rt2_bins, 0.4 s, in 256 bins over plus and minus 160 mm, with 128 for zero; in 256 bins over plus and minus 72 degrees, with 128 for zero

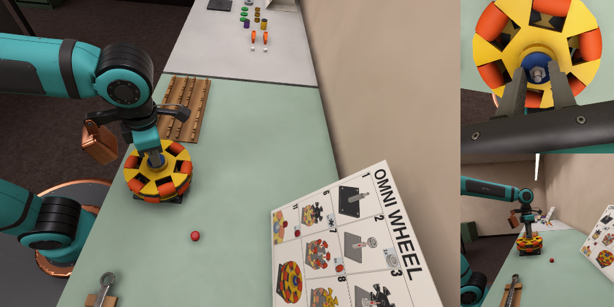R 424 73 119, 0 0 -100, 37 -93 0, 27. Camera 590 -260 581, 3 60 -80, 100 2 5

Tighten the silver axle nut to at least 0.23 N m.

0 128 128 128 128 128 158 193
